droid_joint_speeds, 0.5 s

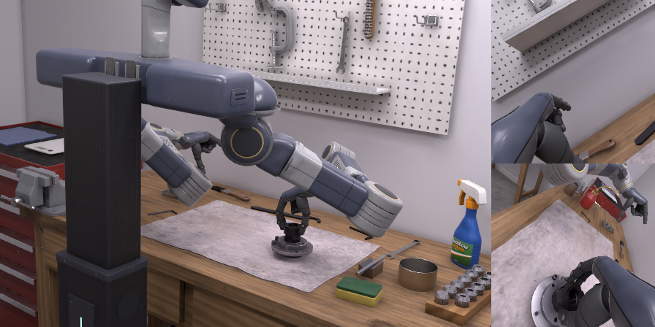R joints 53 63 -88 94 91 -69 -50, 435 -116 83, 0 -1 -100, 6 100 -1, 43, tips 16 17 124, 24 74 125, 6 76 126, -9 41 58, -21 41 53. L joints -24 46 80 94 27 -79 -70, 600 299 162, 58 -22 -78, -79 10 -61, 69, tips 15 10 123, 15 -104 124, 6 -43 75, -10 -41 67, -21 -39 59. Torso joints 679. Base. Camera -932 -957 677, 78 57 -26, 60 -80 4

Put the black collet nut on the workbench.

[-0.76, 0.26, 0.06, -0.82, 0.44, -0.97, -1.83, 0.69, 0.005, -0.023, 0.004, 0.002, 0.009, 0.001, -0.001, 0.014, 0.003, 0.000, 0.001, -0.001, 0.000, 0.000, 0.000, 0.00, 0.00, 0.00, 0.01, 0.00, -0.01, 0.00, 0.28, 0.000, 0.000, 0.000, 0.000, 0.000, 0.000, 0.000, 0.000, 0.000, 0.000, 0.000, 0.000, 0.000, 0.000, 0.000, 0.000, 0.000, 0.000, 0.000]
